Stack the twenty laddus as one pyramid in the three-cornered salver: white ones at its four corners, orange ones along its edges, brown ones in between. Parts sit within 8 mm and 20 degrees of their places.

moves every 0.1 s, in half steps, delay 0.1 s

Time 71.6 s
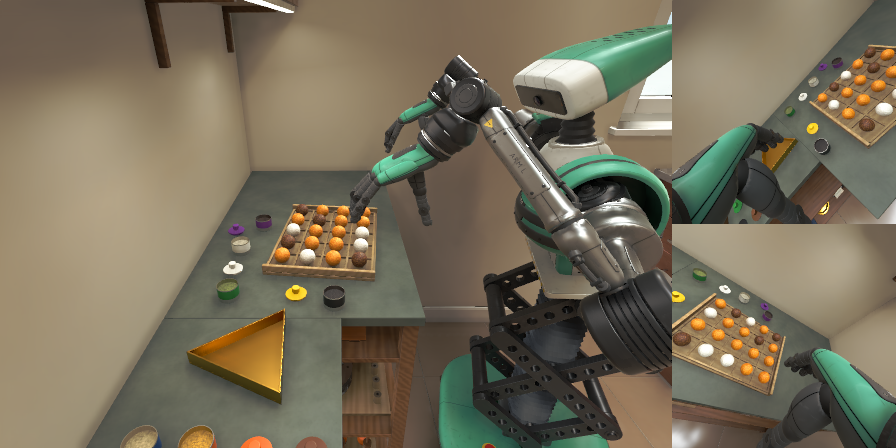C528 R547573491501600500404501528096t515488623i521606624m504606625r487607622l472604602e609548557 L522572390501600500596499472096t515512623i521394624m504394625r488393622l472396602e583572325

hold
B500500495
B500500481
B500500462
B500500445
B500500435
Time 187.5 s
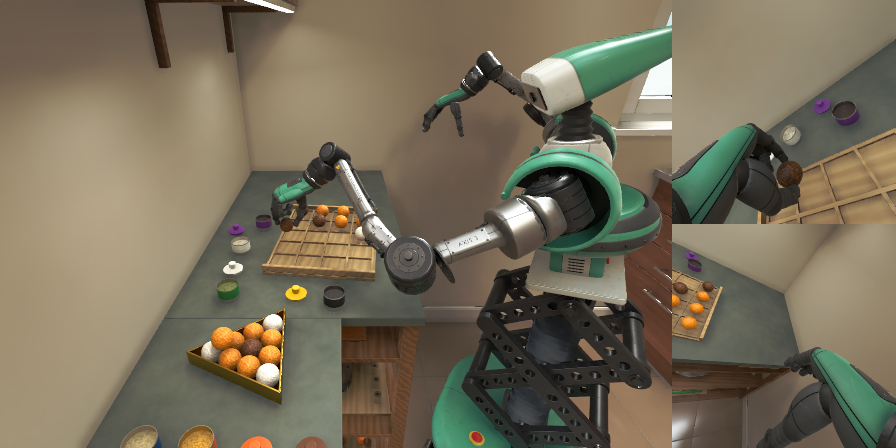C528 R584573543500600499417501555096t515488623i521606624m504606625r487607622l472604602e673559566 L465611463486599499599514503019t515478624i515431625m506457569r490459561l479460555e533601394

L497470414499498506500
L494482395501500506500
L493492387499500506500
L493496387499498506500
L495498388499498506500
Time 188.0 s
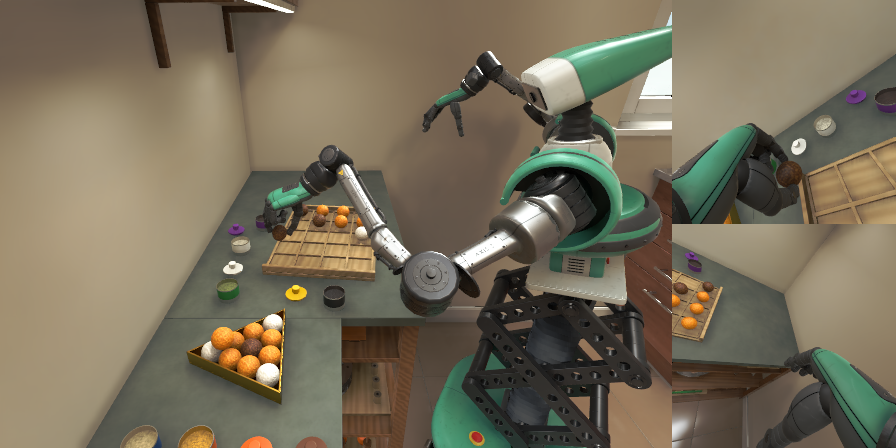C528 R584573542500600499417501555096t515488623i521606624m504606625r487607622l472604602e673559566 L463607440481598499598519504019t514477624i515431625m506457569r490459561l479460555e537598376

L495498388499498508500e551450395
L495496388499498508500e557426396
L495496389499498508500e562392403
L494496395499500508500
L493494399499500508500e571328443
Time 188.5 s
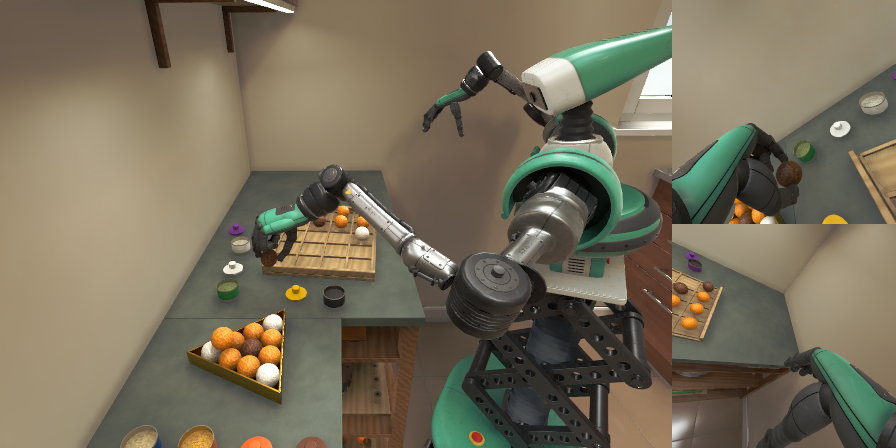C528 R584573542500600499417501555096t515488623i521606624m504606625r487607622l472604602e673559566 L462607412475597498597525506019t514477624i515431625m506457569r490459561l479460555e550583350

L494494395499500506500e570344470
L495496389501498506500t501496499e568384484
L494496385501498506500e561420488
L494496385501498506500e552444493
L493500389499498506500e541460495
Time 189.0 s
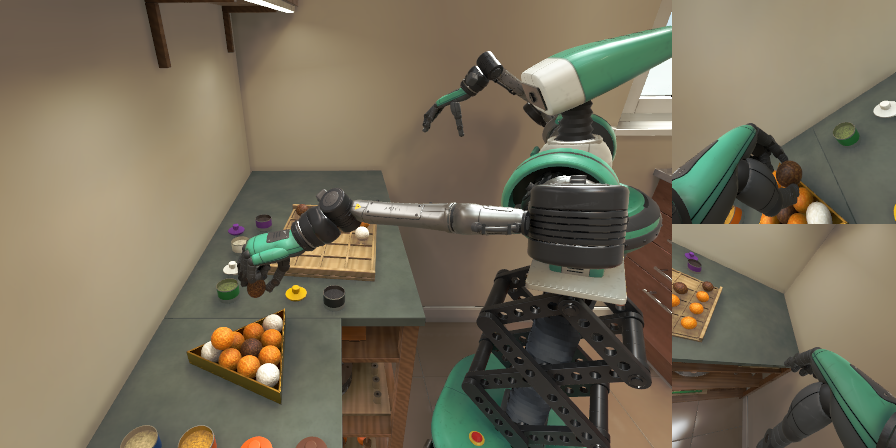C528 R584573543500600499417501555096t515488623i521606624m504606625r487607622l472604602e673559566 L460607385470595498595530507018t515477624i515431625m506457569r490459561l479460555e567550342

L495506400499498506500
L495508424
L496514451499500504500
L498512477
hold
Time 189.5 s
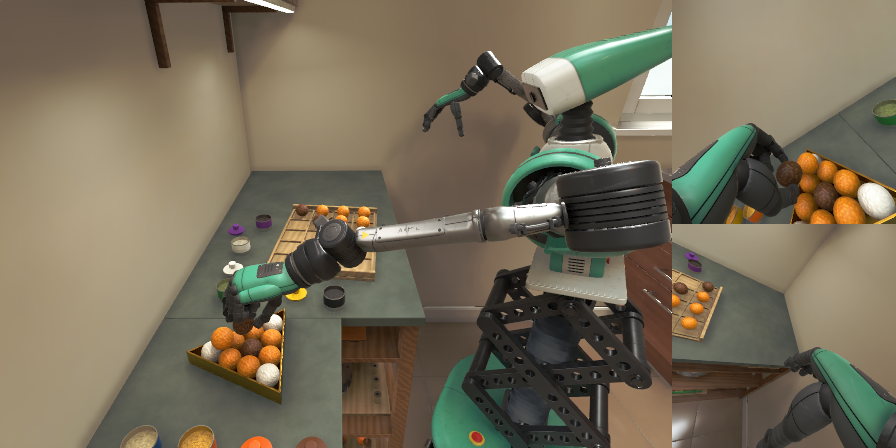C528 R584573542500600499417501555096t515488623i521606624m504606625r487607622l472604602e673559566 L459609365466594498594534508018t515477624i515431625m506457569r490459561l479460555e574544341

hold
hold
hold
L498516502
L496532501
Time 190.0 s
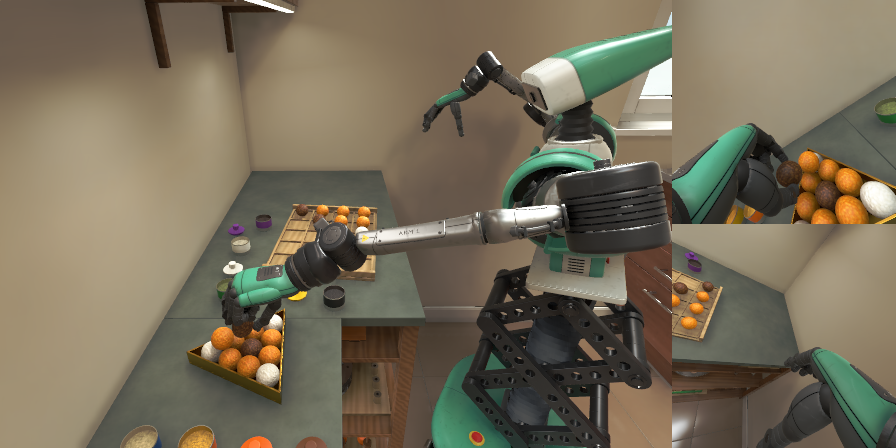C528 R584573542500600499417501555096t515488623i521606624m504606625r487607622l472604602e673559566 L459609364466594497594534508018t515477624i515431625m506457569r490459561l479460555e574544340

L494544499
L494542497
L496534499
L496520499
hold
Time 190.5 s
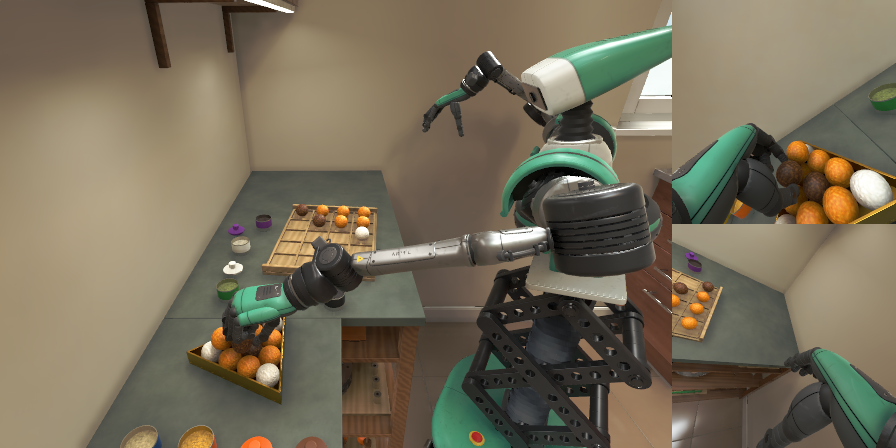C528 R583573542500600499417501555096t515488623i521606624m504606625r487607622l472604602e673559566 L457619365466594498594534507018t515477624i515431625m506457569r490459561l479460555e571550339

L500502500
hold
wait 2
L500498500t501498500i500503499
L500496500t500499500i500501500
L500494500t500501500i500499500
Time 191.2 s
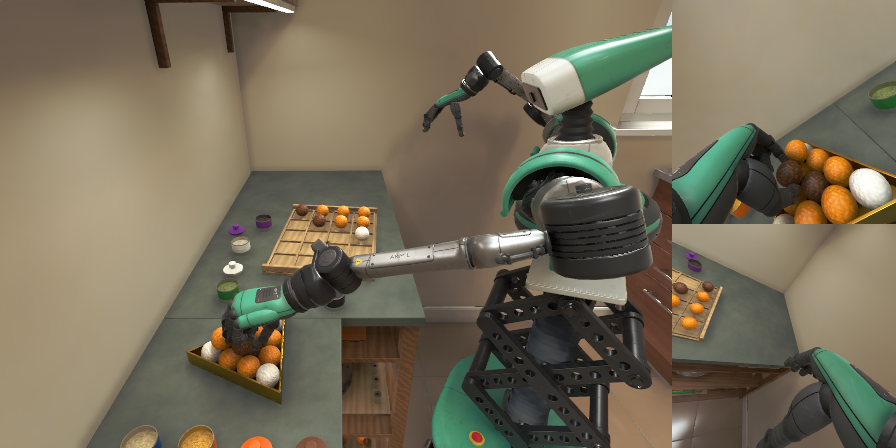C528 R584573542500600499417501555096t515488623i521606624m504606625r487607622l472604602e673559566 L457620365466594498594534507019t515477624i515431625m506457569r490459561l479460555e571551339

L500492500t500501500i500498500
L502480500t500502500i500498500
L503464505t500504500i500494500m500500501r500500501l500500501
L507446528t500508500i500491500m500500503r500500502l500501502
L513440555500502498500i500492500m500500504r500501503l501501503
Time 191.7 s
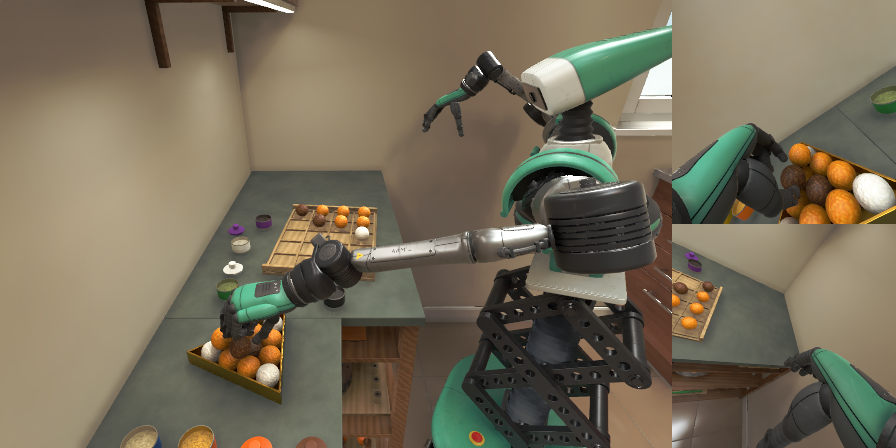C528 R583573542500600499417501555096t515488623i521606624m504606625r487607622l472604602e673559566 L457616365466594497594534508023t515480624i515428625m506457569r490459561l478460555e572549340

L520452585499504496500m500500504r500501503
L523472601499506496500r500500502l500500502
L525490612501506496500r500500502
L525498612501506496500l500500501
L525500614499508494500
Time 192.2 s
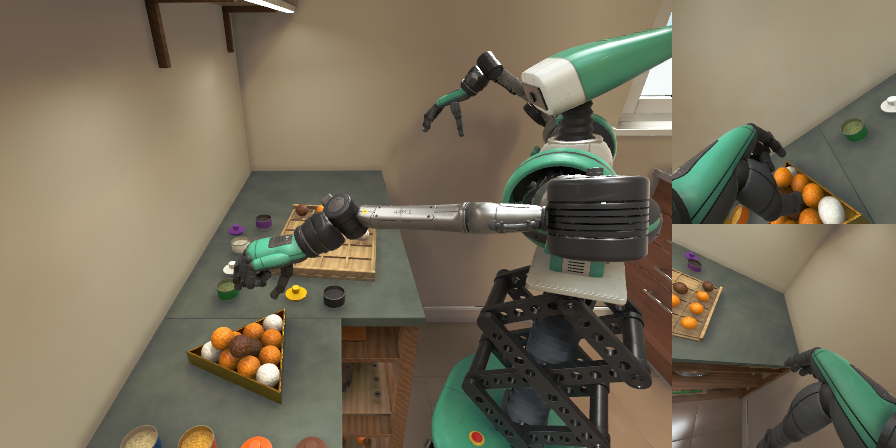C528 R584573542500600499417501555096t515488623i521606624m504606625r487607622l472604602e673559566 L462606385468595498595532504033t515487624i515420625m506457574r490460565l478461559e570548341

L525500614499508494500
L525500614501508494500
L523502610501508494500
L524504608501508494500
L524504606501506492500
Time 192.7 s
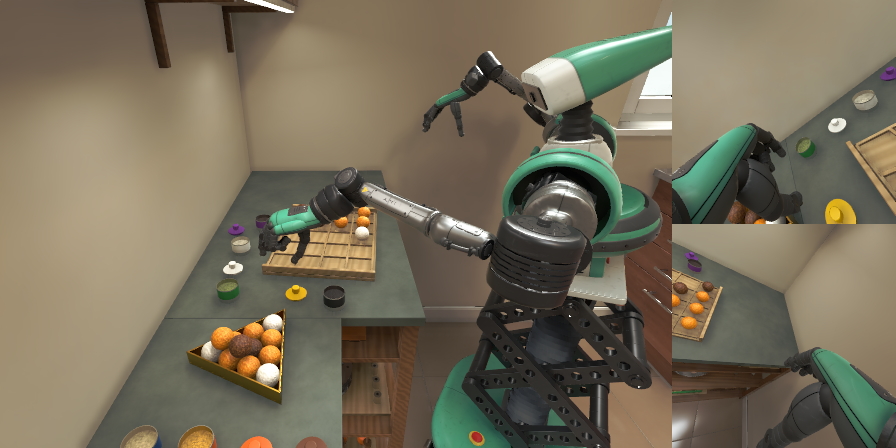C528 R584573542500600499417501555096t515488623i521606624m504606625r487607622l472604602e673559566 L468606414472596500596528498034t515487624i515420625m506457574r490460566l479461559e557567344

L523502610501506494500
L525502614499508494500
L526502616499510494500
L526500616499508494500
L525500614499508494500
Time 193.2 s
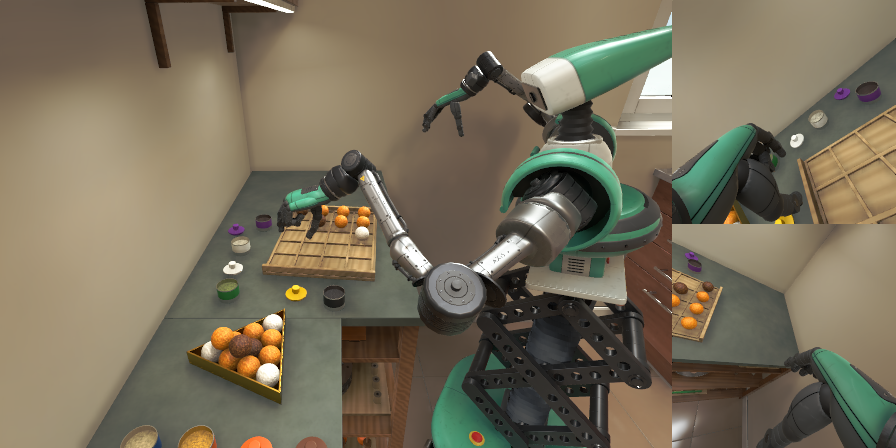C528 R584573542500600499417501555096t515488623i521606624m504606625r487607622l472604602e673559566 L475606442478597501597522491034t515487624i515420625m506457574r490460566l479461559e542597366

L525502614499508494500e469514598
L525502612501508494500e473508595
L525502612501508494500e479504596
L525508612501508494500e487506597
L523514612501506496500e494502592
